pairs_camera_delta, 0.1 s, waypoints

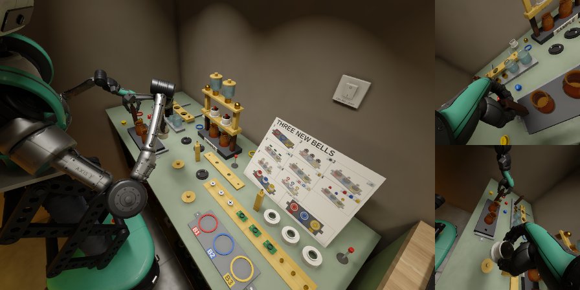R -225 -79 789, -4 78 62, -35 -59 73, 37, tips 16 20 124, 24 72 125, 6 72 125, -10 43 56, -22 42 51. L -461 -192 1075, -5 77 63, -76 38 -53, 18, tips 15 -29 124, 24 -60 126, 6 -62 126, -10 -43 56, -22 -42 51. Base. Camera 1443, 4 -78 -62

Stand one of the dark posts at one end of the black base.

R: position x=+0 y=+1 z=+0 rotation rx=+0.2 ry=+0.1 rz=+0.2 grip=-15 thumb thumb_x=+1 thumb_y=+11 thumb_z=-2 index index_x=+0 index_y=-5 index_z=-1 middle middle_x=+0 middle_y=-4 middle_z=-2 ring ring_x=+0 ring_y=-1 ring_z=+0 little little_x=+0 little_y=+0 little_z=+0 | L: position x=-1 y=+0 z=+0 rotation rx=+0.1 ry=-0.1 rz=+0.0 grip=-14 thumb thumb_x=+2 thumb_y=-12 thumb_z=-3 index index_x=-1 index_y=+7 index_z=-2 middle middle_x=+0 middle_y=+4 middle_z=-2 ring ring_x=+0 ring_y=+0 ring_z=+0 little little_x=+1 little_y=+1 little_z=+1 | base forward=+0 left=+0 turn_left=+0.0
